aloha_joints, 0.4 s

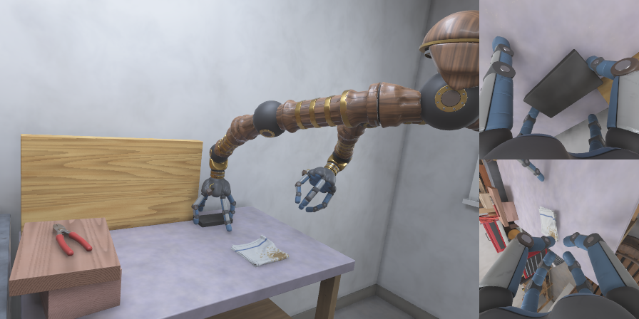R joints -58 89 118 105 -54 -103 80, 609 71 1034, -5 73 -68, -70 -51 -49, 30, tips 0 -25 179, 25 0 179, 0 25 179, -25 0 179. L joints 22 82 -121 40 -70 63 105, 881 311 904, 0 -2 -100, 0 100 -2, 143, tips 0 81 179, 123 0 175, -1 -81 179, -119 0 175. Torso joints 469. Camera -236 1004 1385, 80 -57 -16, -56 -82 11
[0.391, 1.425, -2.110, 0.697, -1.222, 1.108, 1.833, 0.73, 0.000, 0.081, 0.179, 0.123, 0.000, 0.175, -0.001, -0.081, 0.179, -0.119, 0.000, 0.175, -1.008, 1.553, 2.057, 1.840, -0.951, -1.799, 1.396, 0.15, 0.000, -0.025, 0.179, 0.025, 0.000, 0.179, 0.000, 0.025, 0.179, -0.025, 0.000, 0.179, 0.469]

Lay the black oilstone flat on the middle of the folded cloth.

[0.503, 1.543, -2.126, 0.979, -1.251, 1.090, 1.904, 0.66, 0.000, 0.053, 0.176, 0.129, 0.000, 0.170, 0.000, -0.037, 0.172, -0.116, 0.000, 0.176, -1.009, 1.554, 2.057, 1.844, -0.951, -1.800, 1.394, 0.15, 0.000, -0.025, 0.179, 0.025, 0.000, 0.179, 0.000, 0.024, 0.179, -0.025, 0.000, 0.179, 0.469]
